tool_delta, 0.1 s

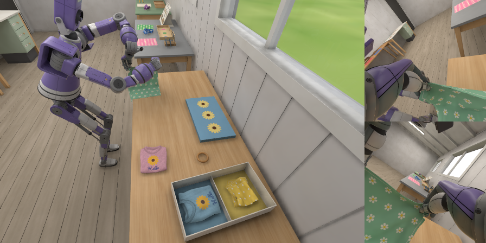R -200 659 1288, -6 87 50, -10 -50 86, 0, tips 20 46 125, 21 58 127, 6 41 122, -13 47 122. L -390 658 1255, 3 100 -3, 74 -4 -67, 0, tips 19 -49 124, 26 -57 127, 5 -46 125, -12 -47 122. Base. Camera 841, 3 70 71, 100 -4 0

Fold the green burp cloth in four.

R501509525500500500501t499534483i499475489m500497498r500501500 L512484515501500501501t500469484i493523490m500509495r500500500
